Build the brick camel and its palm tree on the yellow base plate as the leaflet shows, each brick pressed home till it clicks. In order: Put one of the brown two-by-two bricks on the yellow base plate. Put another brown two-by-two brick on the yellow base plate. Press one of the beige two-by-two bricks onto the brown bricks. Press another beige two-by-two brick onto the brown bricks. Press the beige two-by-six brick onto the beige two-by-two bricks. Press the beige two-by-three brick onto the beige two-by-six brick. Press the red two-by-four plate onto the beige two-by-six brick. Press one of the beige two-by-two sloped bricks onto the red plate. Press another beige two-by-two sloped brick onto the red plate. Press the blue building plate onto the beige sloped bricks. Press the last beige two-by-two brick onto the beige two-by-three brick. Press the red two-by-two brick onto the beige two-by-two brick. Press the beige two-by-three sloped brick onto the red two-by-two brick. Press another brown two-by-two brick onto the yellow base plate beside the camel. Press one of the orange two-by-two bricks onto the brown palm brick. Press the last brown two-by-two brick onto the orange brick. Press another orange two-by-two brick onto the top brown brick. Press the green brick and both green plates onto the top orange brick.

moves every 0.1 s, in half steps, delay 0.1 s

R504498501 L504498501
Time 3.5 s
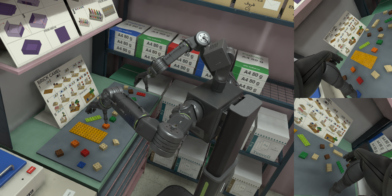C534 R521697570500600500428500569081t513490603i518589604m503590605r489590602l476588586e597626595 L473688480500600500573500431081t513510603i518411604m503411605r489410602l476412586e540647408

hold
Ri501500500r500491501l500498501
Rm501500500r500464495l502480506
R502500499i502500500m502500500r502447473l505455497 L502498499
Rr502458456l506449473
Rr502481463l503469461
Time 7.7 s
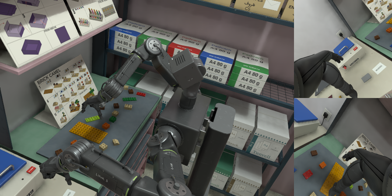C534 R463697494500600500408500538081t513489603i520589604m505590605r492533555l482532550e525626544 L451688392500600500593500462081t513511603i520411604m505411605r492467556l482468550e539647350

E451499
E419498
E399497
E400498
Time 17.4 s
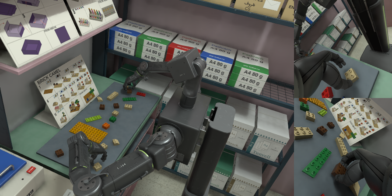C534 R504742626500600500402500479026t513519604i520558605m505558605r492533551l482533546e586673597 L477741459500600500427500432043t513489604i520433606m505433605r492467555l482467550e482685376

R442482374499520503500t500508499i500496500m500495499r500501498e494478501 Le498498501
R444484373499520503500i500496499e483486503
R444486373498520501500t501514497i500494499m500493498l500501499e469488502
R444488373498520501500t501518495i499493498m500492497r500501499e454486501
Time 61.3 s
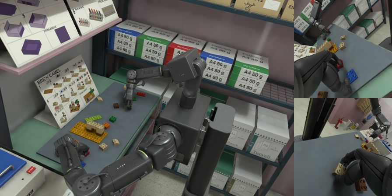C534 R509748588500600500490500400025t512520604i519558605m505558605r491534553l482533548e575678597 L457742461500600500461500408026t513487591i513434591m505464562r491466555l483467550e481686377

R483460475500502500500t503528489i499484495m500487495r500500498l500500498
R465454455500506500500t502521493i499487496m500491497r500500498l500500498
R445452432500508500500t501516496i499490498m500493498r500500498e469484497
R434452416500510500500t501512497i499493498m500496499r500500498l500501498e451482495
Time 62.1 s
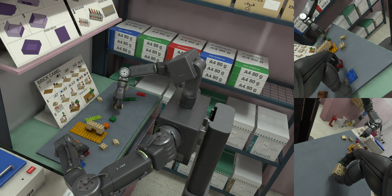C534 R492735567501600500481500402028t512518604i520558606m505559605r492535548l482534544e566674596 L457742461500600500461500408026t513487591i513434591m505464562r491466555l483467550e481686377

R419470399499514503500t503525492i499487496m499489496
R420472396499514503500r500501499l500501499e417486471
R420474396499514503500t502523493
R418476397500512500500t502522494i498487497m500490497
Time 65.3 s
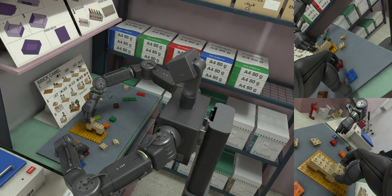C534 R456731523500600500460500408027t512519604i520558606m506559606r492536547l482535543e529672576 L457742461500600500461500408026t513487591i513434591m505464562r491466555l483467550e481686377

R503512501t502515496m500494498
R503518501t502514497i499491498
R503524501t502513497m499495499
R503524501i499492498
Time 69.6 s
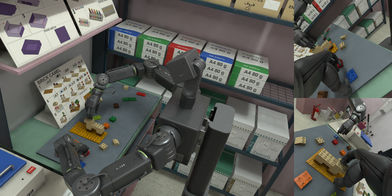C534 R459727530500600499462499407046t512511604i520569606m506570607r492534555l482532550e534670580 L457742461500600500461500408026t513487591i513434591m505464562r491466555l483467550e481686377

Re499490498
R503490501i500499499
hold
hold
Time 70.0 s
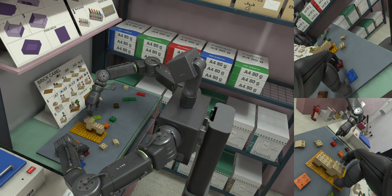C534 R459722530500600500462500407045t512511604i520568606m505568605r492534555l482532550e534668580 L457742461500600500461500408026t513487591i513434591m505464562r491466555l483467550e481685377

hold
hold
Rt500498500i499504501m500496499
Rt500491501i497511501m499485491
Rt500484500i495517500m499474476
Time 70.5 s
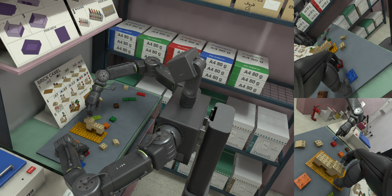C534 R459722530500600500462500407045t512510605i519570606m505565604r492534555l482532550e534668580 L457742461500600500461500408026t513487591i513434591m505464562r491466555l483467550e481685377

Rt500482499i494516498m500475465
Rm501487470
Rm500495486
Rt500498499m501498494
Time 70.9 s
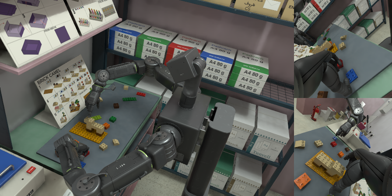C534 R459722530500600500462500407059t512491604i513588604m505538567r492534555l482532550e534668580 L457742461500600500461500408026t513487591i513434591m505464562r491466555l483467550e481685377

Rm500499496
Ri500501500
hold
hold
R508500514500510500500t501507501i500498500
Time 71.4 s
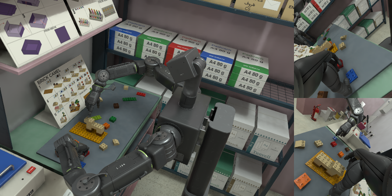C534 R459722530500600500462500407060t512490603i513588604m505537563r492534555l482532550e534668580 L457742461500600500461500408026t513487591i513434591m505464562r491466555l483467550e481685377

R512502530500522500500t501511498i500493501
R519504549500534500500t500514493i500488494
R522506563500542500500t500513487i500485487
R525506569498546501500t500511489i500488487e555484533
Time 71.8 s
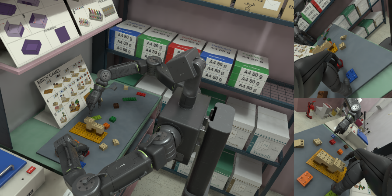C534 R461722536500600500450500413041t513503599i513576602m505537562r492534555l482532550e540667585 L457742461500600500461500408026t513487591i513434591m505464562r491466555l483467550e481685377

R526508570498548501500t500503497i500495497
R528508569500550500500t500507499i501494500m500500499r500500499
R528508569500550500500t500502499i500499499m501500500r500500501
R530508568500550500500t500502498i500499497r500500501
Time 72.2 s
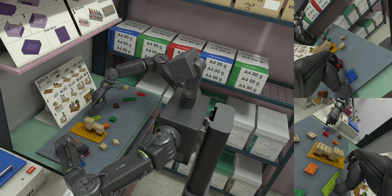C534 R465724548500600499428499431027t513512592i513566594m505537562r492534555l482532550e550664590 L457742461500600500461500408026t513487591i513434591m505464562r491466555l483467550e481686377

R531508567500548500500i500500498
R532508565500548500500m499500500
R532506565500548500500m499500500e546484513
R532508565500550500500
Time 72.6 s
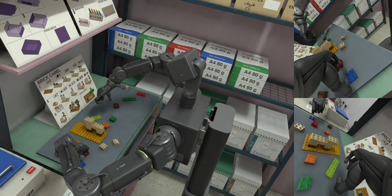C534 R469725558499600499413499451026t513513591i513566591m506537562r492534556l482532550e557663593 L457742461500600500461500408026t513487591i513434591m505464562r491466555l483467550e481686377

R534508564502550499500
R536508563502550499500
R536508563500548500500
R536508563500548500500
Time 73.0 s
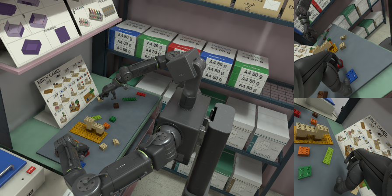C534 R474727569499600500402499479026t513513591i513566591m505536562r492534556l482532550e566661595 L457742461500600500461500408026t513487591i513434591m505464562r491466555l483467550e481686377

R537508562500550500500e544522509
R539508561502550499500
R541508560502550499500
R541508560500550500500
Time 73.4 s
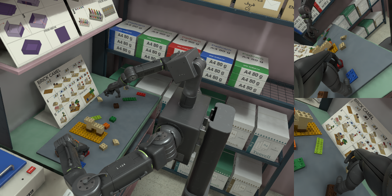C534 R481729581499600500401500511026t513513591i513566591m505536562r492534556l482532550e576664597 L457742461500600500461500408026t513487591i513434591m505464562r491466555l483467550e481685377

R540508558500550500500
R542508557500548500500
R542508557502548499500
R544510558502550499500
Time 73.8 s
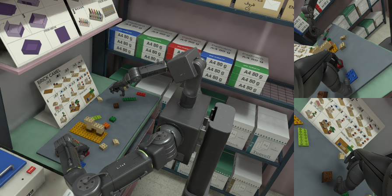C534 R487730590499600499407500536026t513513591i513566591m505536562r492534556l482532550e581666597 L457742461500600500461500408026t513487591i513434591m505464562r491466555l483467550e481685378

R545510555502550499500
R547510554502550499500
R547508554500548500500
R547508554500548500500
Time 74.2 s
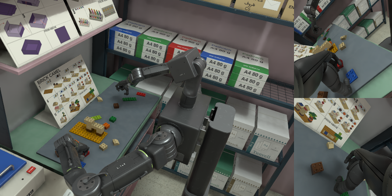C534 R494732600500600500421500562026t513513591i513566591m505536562r492534556l482532550e586668597 L457742461500600500461500408026t513487591i513434591m505464562r491466555l483467550e481685378

R549510553502550499500
R550510552502550499500
R550510552502550499500
R552510551502550499500
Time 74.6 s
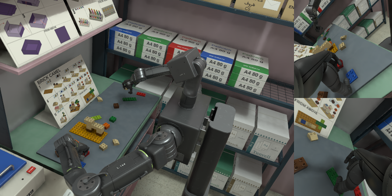C534 R502734609499600500442500582026t513513591i513566591m505536562r492534556l482532550e589670597 L457742461500600500461500408026t513487591i513434591m505464562r491466555l483467550e481685378

R552510551500550500500
R553510548500548500500
R554512547500548500500
R556512546501548497500
